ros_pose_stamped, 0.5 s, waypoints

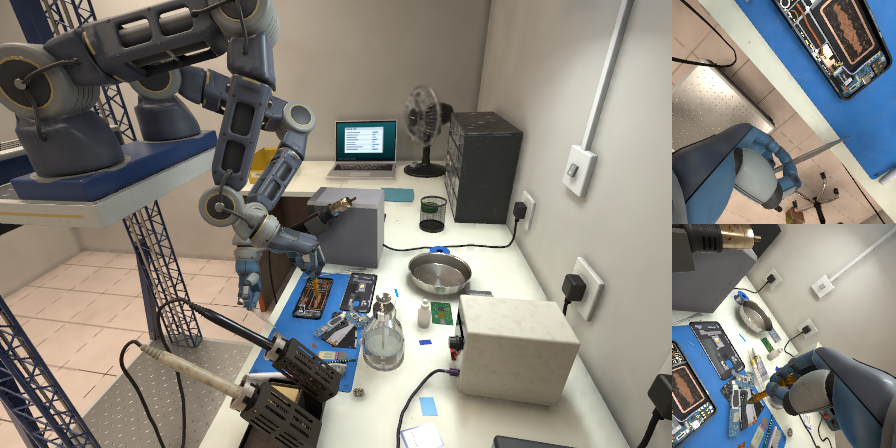R 634 -118 139, 20 4 -98, 96 20 21, 0, tips 20 36 102, 20 49 106, 4 40 103, -9 32 50. L 468 -117 24, 15 -94 -31, 11 -30 95, 0, tips 15 -31 90, 16 -42 92, 5 -37 56, -8 -35 51. Camera 813 -630 516, -21 87 -45, 98 20 -6
right_pose: {position: {x: 0.6337, y: -0.1177, z: 0.1387}, orientation: {x: 0.629, y: 0.770, z: 0.079, w: 0.068}}
right_gripper: {position: 0.0000}
right_thumb: {thumb_x: 0.0197, thumb_y: 0.0362, thumb_z: 0.1017}
right_index: {index_x: 0.0202, index_y: 0.0487, index_z: 0.1058}
right_middle: {middle_x: 0.0043, middle_y: 0.0404, middle_z: 0.1029}
right_ring: {ring_x: -0.0085, ring_y: 0.0321, ring_z: 0.0496}
left_pose: {position: {x: 0.4680, y: -0.1175, z: 0.0238}, orientation: {x: 0.806, y: 0.087, z: 0.029, w: 0.585}}
left_gripper: {position: 0.0000}
left_thumb: {thumb_x: 0.0154, thumb_y: -0.0312, thumb_z: 0.0904}
left_index: {index_x: 0.0160, index_y: -0.0424, index_z: 0.0917}
left_middle: {middle_x: 0.0055, middle_y: -0.0367, middle_z: 0.0563}
left_ring: {ring_x: -0.0084, ring_y: -0.0350, ring_z: 0.0508}

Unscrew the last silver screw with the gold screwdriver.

right_pose: {position: {x: 0.6277, y: -0.1088, z: 0.1267}, orientation: {x: 0.473, y: 0.875, z: 0.093, w: 0.050}}
right_thumb: {thumb_x: 0.0155, thumb_y: 0.0406, thumb_z: 0.1001}
right_index: {index_x: 0.0185, index_y: 0.0412, index_z: 0.1031}
right_middle: {middle_x: 0.0045, middle_y: 0.0408, middle_z: 0.1031}
right_ring: {ring_x: -0.0085, ring_y: 0.0320, ring_z: 0.0496}
left_pose: {position: {x: 0.4682, y: -0.1174, z: 0.0241}, orientation: {x: 0.806, y: 0.086, z: 0.029, w: 0.584}}
left_thumb: {thumb_x: 0.0144, thumb_y: -0.0342, thumb_z: 0.0884}
left_index: {index_x: 0.0169, index_y: -0.0392, index_z: 0.0896}
left_middle: {middle_x: 0.0055, middle_y: -0.0366, middle_z: 0.0573}
left_ring: {ring_x: -0.0084, ring_y: -0.0350, ring_z: 0.0503}
